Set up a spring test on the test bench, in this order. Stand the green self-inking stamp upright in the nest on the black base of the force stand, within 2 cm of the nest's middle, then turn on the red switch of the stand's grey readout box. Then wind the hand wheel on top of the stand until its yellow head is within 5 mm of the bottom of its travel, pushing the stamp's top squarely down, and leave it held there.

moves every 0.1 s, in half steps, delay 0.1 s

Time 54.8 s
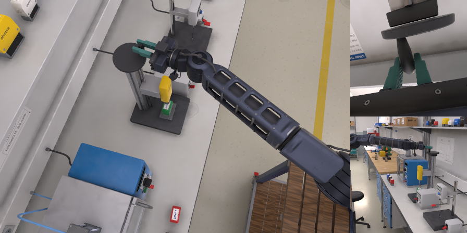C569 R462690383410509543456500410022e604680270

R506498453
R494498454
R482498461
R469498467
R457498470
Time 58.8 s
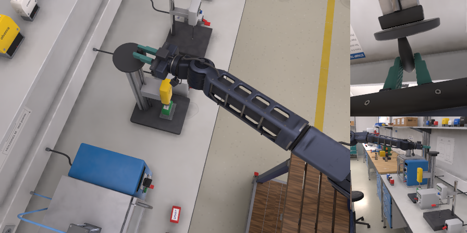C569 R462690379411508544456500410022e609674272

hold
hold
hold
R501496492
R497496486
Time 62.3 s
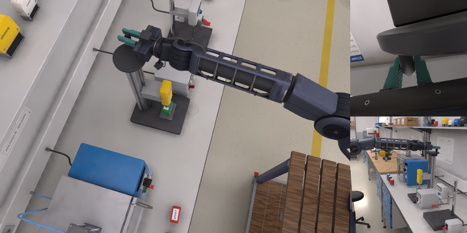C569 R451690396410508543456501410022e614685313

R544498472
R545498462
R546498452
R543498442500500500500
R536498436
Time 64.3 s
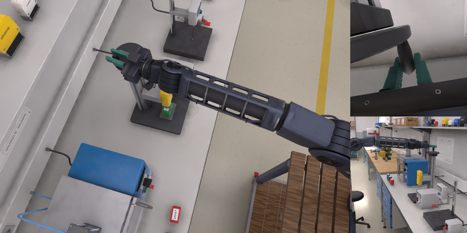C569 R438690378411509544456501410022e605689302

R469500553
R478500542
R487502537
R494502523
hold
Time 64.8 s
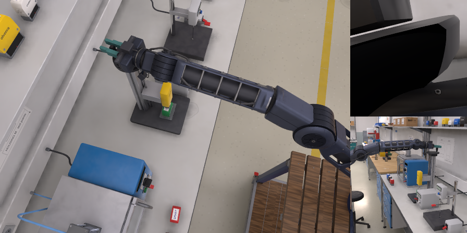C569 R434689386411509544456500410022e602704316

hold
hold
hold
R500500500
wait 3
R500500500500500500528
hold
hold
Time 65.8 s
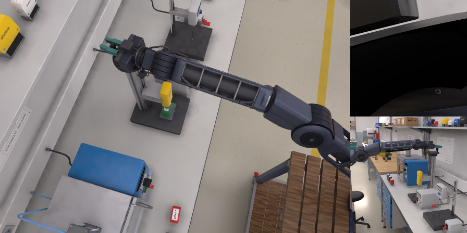C569 R434689387411508544456500410022e602705316

hold
hold
hold
R500500498500500500504
R504496496
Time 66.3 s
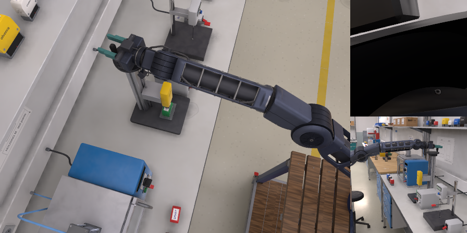C569 R434689387411508544456500410054e602705316

R511488491500500500509
R530472481
R554456471500500500508
R579446459
R596444453
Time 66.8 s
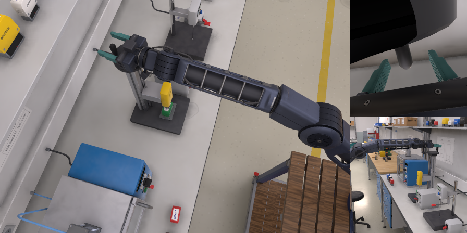C569 R441683383410508544456500410071e609689310

R606444452500500498507
R606446454
R591456466
R568468472
R543482484
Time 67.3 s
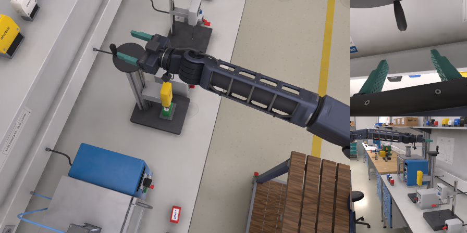C569 R461673374410508543456501410078e623665289

hold
R508496495498500500503
hold
R500500500
hold
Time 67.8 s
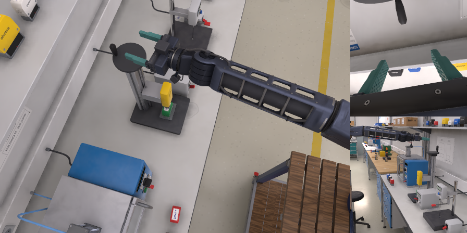C569 R463672373410509543456500410081e626663287

hold
hold
hold
hold
hold
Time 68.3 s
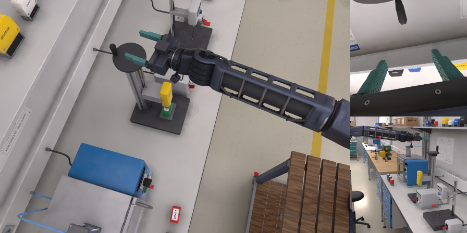C569 R463672373410509543456500410081e626663287

hold
hold
hold
hold
hold
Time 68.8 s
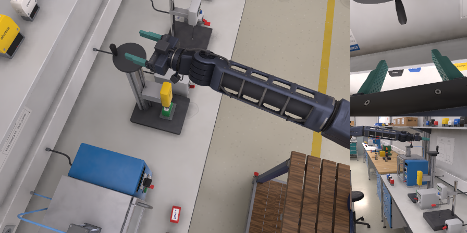C569 R463672373410509543456500410081e626663287

done
